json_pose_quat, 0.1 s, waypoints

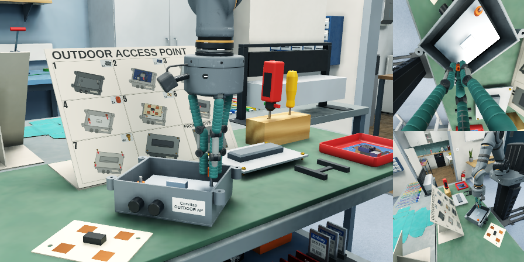R 462 255 78, 1 0 -100, 82 57 1, 12. Camera -75 696 314, 77 -59 -24, -60 -80 1
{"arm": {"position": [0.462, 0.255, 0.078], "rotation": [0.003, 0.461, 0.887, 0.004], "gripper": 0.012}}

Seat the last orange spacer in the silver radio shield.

{"arm": {"position": [0.462, 0.255, 0.062], "rotation": [0.003, 0.462, 0.887, 0.000], "gripper": 0.007}}
